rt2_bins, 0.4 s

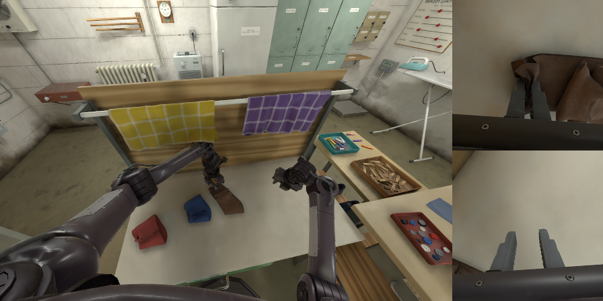R 564 -176 911, 35 13 -93, -30 -92 -24, 30. L 559 137 816, -1 -2 -100, -61 -79 3, 6. Base. Head 9 45. Camera 137 12 1525, 70 11 -71, 15 -99 0

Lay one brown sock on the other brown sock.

0 128 128 128 128 128 128 186 124 125 146 138 121 127 245 128 128 128 128 128
